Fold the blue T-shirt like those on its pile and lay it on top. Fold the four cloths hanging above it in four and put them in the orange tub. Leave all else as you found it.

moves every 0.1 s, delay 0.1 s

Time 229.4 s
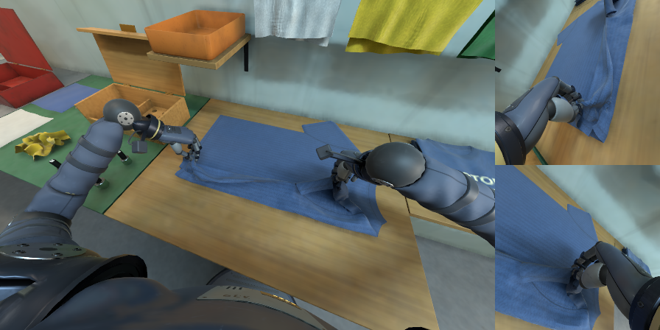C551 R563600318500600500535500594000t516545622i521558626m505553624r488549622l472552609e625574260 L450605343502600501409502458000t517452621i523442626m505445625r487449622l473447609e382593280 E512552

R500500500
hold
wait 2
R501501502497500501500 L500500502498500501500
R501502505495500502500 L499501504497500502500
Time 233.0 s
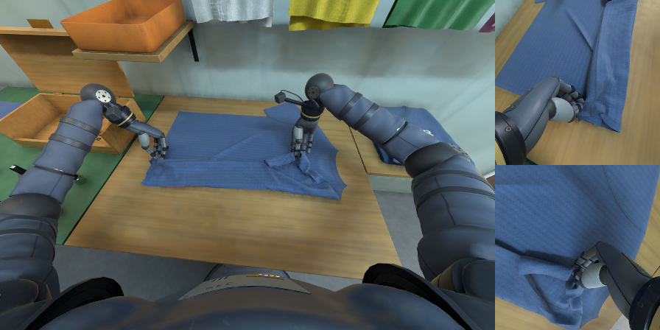C554 R541613345493573433507568573000t516546622i521558626m505553624r488549622l472551609e600572304 L417613341495588453423466445000t517452621i523442626m505444625r487449622l473447609e382585279 E497554

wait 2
L500500504
Rm500490495 L500500507t504470480
Rt504525487i499479491m500493497r500502500l500502500 L500500507t503478487i497520492m500508496r500499500l500499500
Rt501506497i500491496m500500499r499507500l499507500 L500500505t500498498i498508497m499502499r500495500l500495500
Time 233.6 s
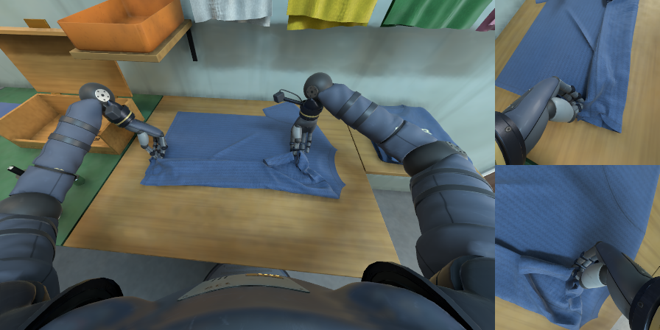C554 R541613345493573433507568573000t515546622i521558626m504553624r488549622l472551609e600572304 L417613342495588453423466445000t517452621i523442626m505444625r487449622l473447609e383584281 E497554

R500499499t500491502i500500499m500505501r500508500l502506499 Lt498512503i498501499m499497500r500492500l499493500
R500498498t499489503i500501499m500506501r500508500l501508500 L498499500t498515503i497499499m500496500r500493500l500494500
R500498497t499484503i500504499m500509501r500508500l500507500 L497499499t499517503i498496500m500494500r500494500l500493500
R500498497t500491501i500504500m500505500r500505500l499506500 L497499498t500510501r500496500
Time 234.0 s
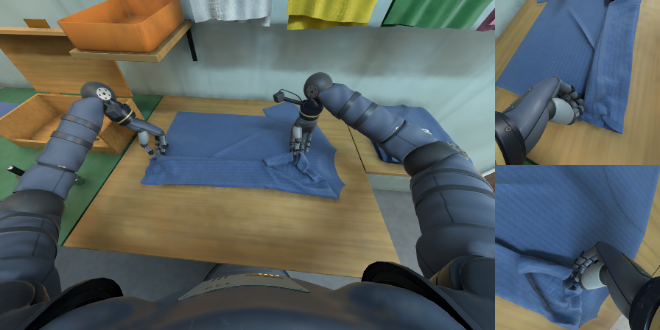C554 R541613344493573433507568573006t515537624i521558625m504558625r488558622l473559609e600571304 L416613343495588453423466445007t515463624i521442625m504441625r487441622l472440609e383584281 E497554

R500498497t500494500i500505500m500505500r500506500l500506500 L498499497i500495500m500495500r500495500l500494500
R500497497l500505500 L498498498t500502500i501496500m500496500r500495500l500496500
Rt500496500i500505500m500504500r500505500l500506500 L498498498t500503500i501495500m500496500r500495500l500495500
R500498498m500503500e501494501 L498499498t500504500i500496500m500496500r500496500l500496500
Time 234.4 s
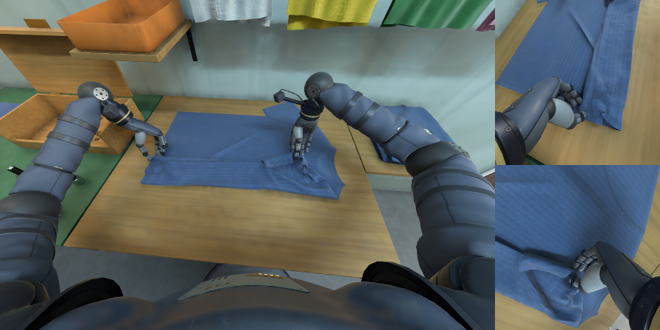C554 R541612343493573433507568573019t515530624i521563625m504564625r488564622l472566609e601571303 L415613342495588453423466445019t515471624i521436625m504436625r487436622l472434609e382584280 E497554

R500498498t500495500i500505500m500505500r500505500l500505500e502493501 L498499499t500505500i500495500m500496500r500496500l500495500
R500498499 Lm500496500r500497500
R500499504501500500500t500495500i500505500m500505500r500505500l500505500 L501499503t500505500i500495500m500495500r500495500l500495500
R500499508502500499500 L503498506
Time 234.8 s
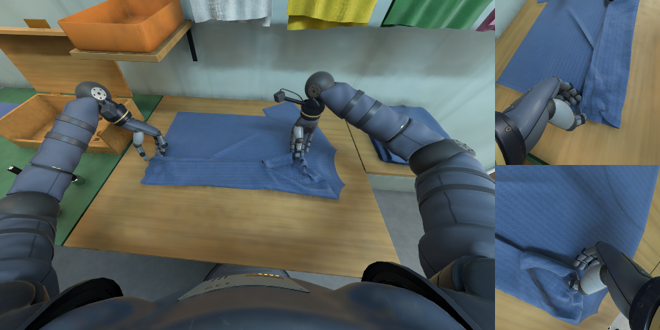C554 R541611343493573432507568573028t515525624i521569625m504569625r488569622l472571609e602570304 L415612342495588453423466445029t515475624i521431625m504431625r487431622l472428609e382584280 E497555

R501499512504500499500t500495500i500505500m500505500r500505500l500505500 L504499509t500505500i500496500m500496500r500495500l500496500
R501499515505500500500 L505499511t500504500i500496500m500497500r500496500l500496500
R502499516505500500500t500495500i500504500m500504500r500504500l500504500 L506499513t500504500i500496500m500496500r500496500l500496500
R502499515505500499500i500503500m500503500r500503500l500503500 L506498513t500504500i500496500m500496500r500497500l500496500
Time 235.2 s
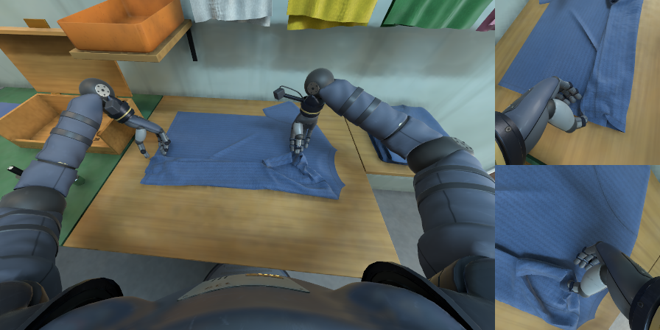C554 R541611349494577437508563577040t515520624i521574625m504575625r488575622l472577609e600569305 L416612346495588453423466445040t515481624i521425625m504426625r487425622l472423610e386583285 E497554

R501499514505500499500t500497500i500503500m500503500r500503500l500503500 L505499511
R501499512505500500500t500497500 L504499510r500498500
R501499509504500500500 L503500508
R501499506i500501500m500501500r500501500 L503499505
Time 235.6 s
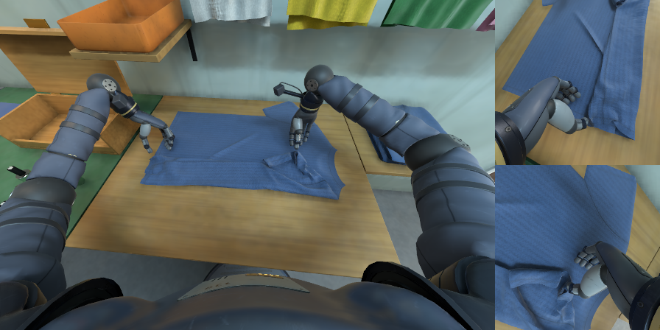C554 R542610355494582443508558581047t515516624i521577625m504578625r488578622l472580609e599568306 L419611351495588452423466445047t515484624i521422625m504422625r487422622l472420610e389582289 E497554

R500500503501500500500
R500500501
hold
L500500500
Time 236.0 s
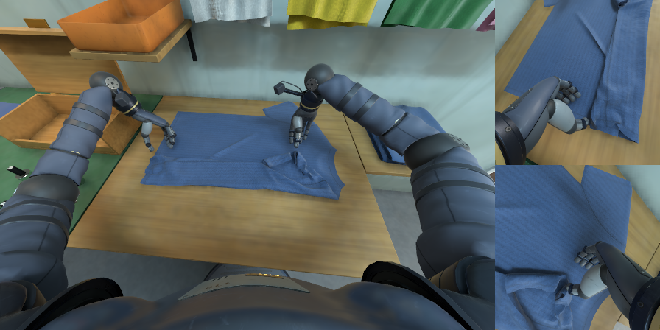C554 R542610356494582444508557582048t515515624i521578625m504579625r487579622l472580609e599568306 L419611352495588453423466445047t515484624i521422625m504422625r487421622l472420610e389582289 E497554

hold
R500498501501500500500 L500498501502498501500
R500497502502500500500 L499495502505496501500
R500494503504500500500 L499493503508493501500
R500493504505500499500l500501500 L500492504511491501500t500501500i500499500m500499500l500499500
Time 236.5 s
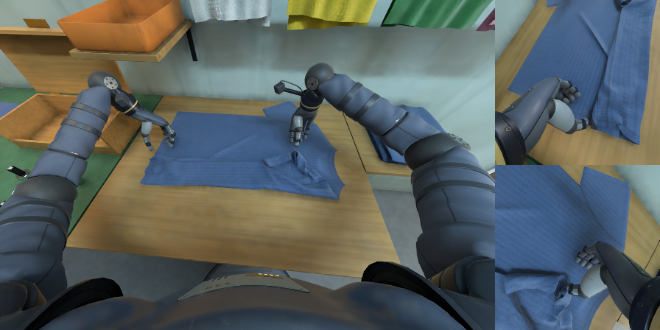C554 R542610356494583445508555583048t515515624i521578625m504579625r487579622l472580609e599568306 L419611353496589455425468442047t515484624i521422625m504422625r487421622l472420610e388582288 E497554

R500493505505500499500 L500491505512490501500
R500493506505500500500 L500492506511490501500
R501493507505500500500 L501493506511490502500
R501494508505500499500i500501500 L501493507511490502500r500499500
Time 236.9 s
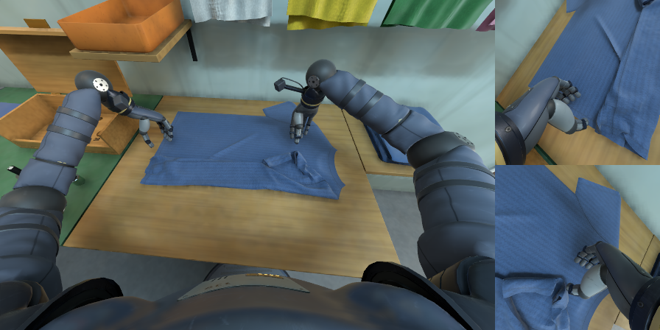C554 R542607359495587451509549587048t515515624i521578625m504579625r487579622l472581609e600566306 L419607356500596470435477427048t514485624i521421625m504421625r487421622l472419610e384583283 E497554

R500494508506500499500 L501493507510489502500
R500495509506500500500 L501494508510489501500
R501495510506500500500 L500496509510488501500
R501496512507500499500m500501500r500501500 L501496510509488502500
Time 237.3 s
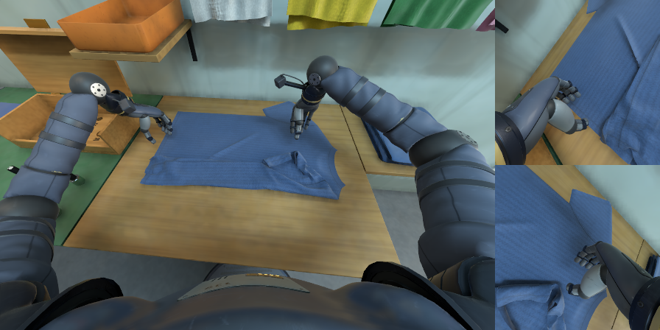C554 R542605363496591459509542590049t515515624i521579625m504579625r487579622l472581609e600565306 L420605359500599486448488415048t515485624i521421625m504421625r487420622l472419610e381585278 E497554

R500497512507500499500 L502497510508487501500
R500498512507500499500 L502498511507487501500
R501499513508500499500 L501499512506486500500
R501500514508500500500 L502501513505485500500
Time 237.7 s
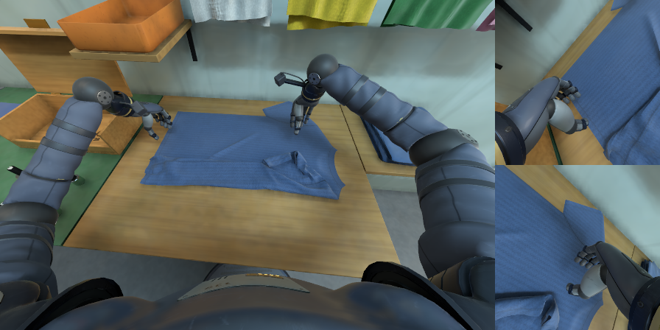C554 R543603369497595468509532594049t515515624i521579625m504579625r487580622l472581609e600565306 L420603364500600498466498406048t515485624i521421625m504421625r487420622l472419610e381586276 E497554

R501500514508500500500 L502502513504485500500
R501500515509500499500 L503502513504486500500
R501501516510500499500 L503502513504485500500
R501501516510500499500e502498499 L503502513503485500500
